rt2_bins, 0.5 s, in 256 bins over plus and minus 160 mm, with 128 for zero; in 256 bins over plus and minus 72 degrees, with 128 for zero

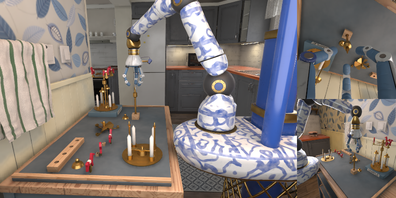R 404 -292 1037, 1 0 -100, 16 99 0, 46, tips 0 -31 147, 27 15 146, -27 16 147. Camera 321 668 1191, 1 -97 -25, -100 -1 -1

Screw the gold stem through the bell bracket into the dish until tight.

0 127 129 101 128 128 128 190 128 132 128 125 127 128 131 126 128
